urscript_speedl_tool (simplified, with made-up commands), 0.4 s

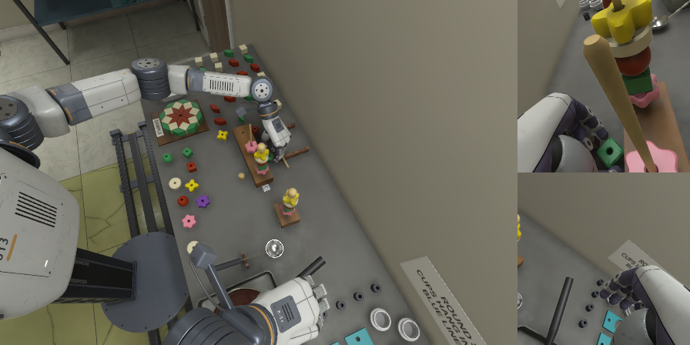R 39 495 2, 0 100 0, 93 0 37, 70, tips 15 5 124, 21 89 126, 4 90 126, -12 90 121, -28 92 108. L 31 745 441, -18 97 -18, -69 0 72, 21, tips 15 -21 124, 15 -71 125, 6 -44 74, -10 -41 65, -21 -39 59. Camera 773, -1 89 45, 100 1 0

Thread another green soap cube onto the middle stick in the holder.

right: speedl(in_tool([0.000, 0.000, 0.000, 0.00, 0.00, 0.00]), a=5)
right: rq_move(69)
right: set_thumb([0.000, 0.000, 0.000])
right: set_index([0.000, 0.000, 0.000])
right: set_middle([0.000, 0.000, 0.000])
right: set_ring([0.000, 0.000, 0.000])
right: set_little([0.000, 0.000, 0.000])
left: speedl(in_tool([-0.002, -0.001, 0.007, 0.00, 0.00, 0.00]), a=5)
left: rq_move(196)
left: set_thumb([0.000, 0.002, 0.000])
left: set_index([0.000, -0.007, 0.000])
left: set_middle([0.000, 0.000, 0.000])
left: set_ring([0.000, 0.000, 0.003])
left: set_little([0.000, 0.000, 0.000])
